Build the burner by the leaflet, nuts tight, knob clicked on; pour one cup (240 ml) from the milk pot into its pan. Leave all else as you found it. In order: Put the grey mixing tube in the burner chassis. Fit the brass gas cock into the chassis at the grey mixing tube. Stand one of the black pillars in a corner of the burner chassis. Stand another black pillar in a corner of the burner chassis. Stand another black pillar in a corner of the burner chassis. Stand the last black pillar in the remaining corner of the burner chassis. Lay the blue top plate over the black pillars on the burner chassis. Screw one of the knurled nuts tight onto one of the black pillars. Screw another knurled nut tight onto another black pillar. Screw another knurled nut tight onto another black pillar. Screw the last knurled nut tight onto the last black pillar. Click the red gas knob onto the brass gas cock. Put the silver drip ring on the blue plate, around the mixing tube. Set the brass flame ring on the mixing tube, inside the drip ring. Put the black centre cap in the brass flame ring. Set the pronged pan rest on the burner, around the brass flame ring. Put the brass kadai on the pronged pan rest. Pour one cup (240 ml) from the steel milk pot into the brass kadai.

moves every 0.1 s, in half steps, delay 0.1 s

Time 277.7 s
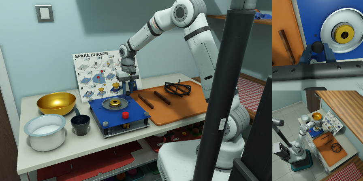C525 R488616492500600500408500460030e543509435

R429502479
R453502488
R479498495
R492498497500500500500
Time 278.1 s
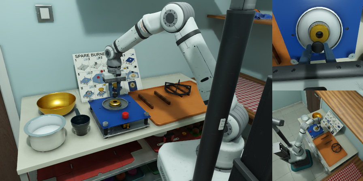C525 R473616487500600500408500460030e535513435

hold
hold
hold
R507504487
R511508474
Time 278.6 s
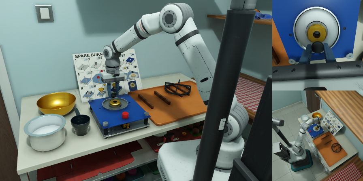C525 R472616487500600500408500460030e535513435

R514508467
R513508471
R508512484
R503516497
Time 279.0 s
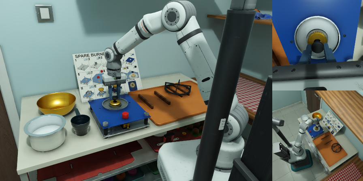C525 R474618481500600500408500460030e536511432

R499520504
R499518502
R501510498
hold
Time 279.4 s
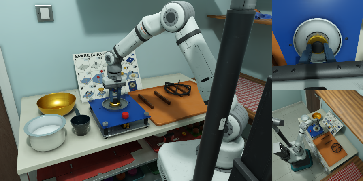C525 R474622481500600500408500460030e535512433

hold
hold
R500502500500500500516
hold
hold
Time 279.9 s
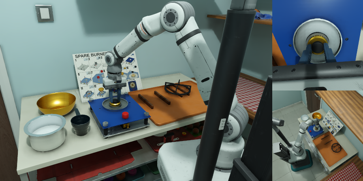C525 R475622481500600500408500460033e535512433

hold
hold
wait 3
R503486503
R513472511500502500495
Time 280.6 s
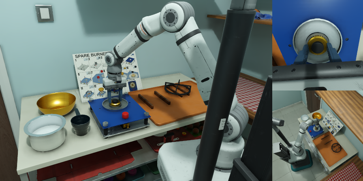C525 R475622481500600500408500460046e535512433

R537468532500508500500
R563478554500514500500
R583490572500516500495
R590498576500518500495
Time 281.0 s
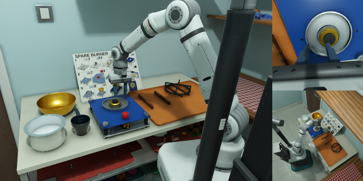C525 R483617489500600500406500466038e540510434

R591504577500518500495
R591506577501520498495
R593504578501518498495
R593502580501518498495
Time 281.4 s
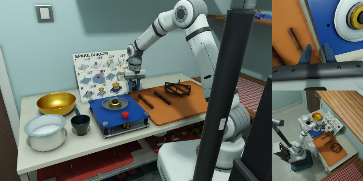C525 R502617505500600500402500479028e548510440

R591504579500518500495
R591504579502520501500
R591504577502520501500
R591502577501518498500
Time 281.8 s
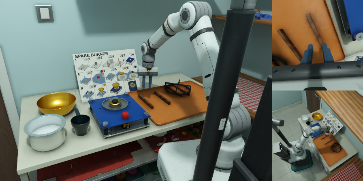C525 R521618521499600500400499492023e555512448

R591504579501518498500
R591506579501518498500
R593504580500520500500
R591504579500518500500
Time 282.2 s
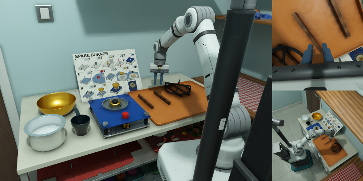C525 R539619537500600499400500504023e562516457

R591504579500518500500
R591504579503518499500
R593504578503520499500
R591504577501518498500
